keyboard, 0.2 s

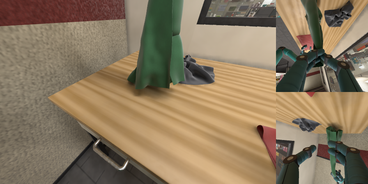R 304 62 80, -39 39 83, -86 16 -48, 30, tips 0 -24 145, 12 23 146, -12 23 146. L 46 -164 289, 70 71 -10, 40 -27 87, 0, tips 0 4 146, 12 -1 147, -12 -9 149. Base. Head 28 40. Camera 1052, 0 64 77, 100 0 0

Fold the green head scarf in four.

R> a4 f1 w1 i1 j1 L> d9 r16 s5 k5 q4 l2
